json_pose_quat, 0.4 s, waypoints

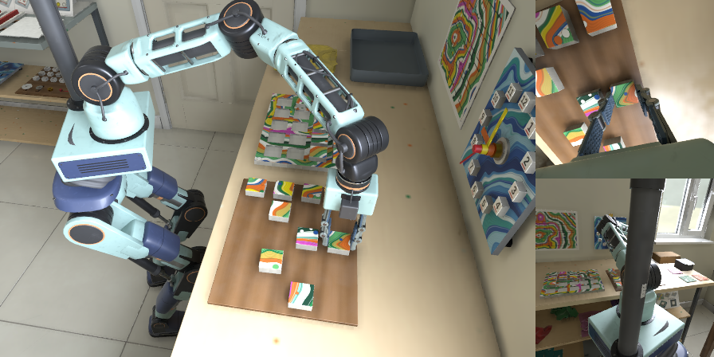R 514 -389 37, 0 0 -100, 93 -37 0, 47. Camera 270 -843 712, 13 70 -70, 98 -18 -1
{"arm": {"position": [0.514, -0.389, 0.037], "rotation": [0.000, -0.829, -0.559, -0.002], "gripper": 0.047}}

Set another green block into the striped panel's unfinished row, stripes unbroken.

{"arm": {"position": [0.515, -0.387, 0.048], "rotation": [0.000, -0.831, -0.556, -0.003], "gripper": 0.039}}
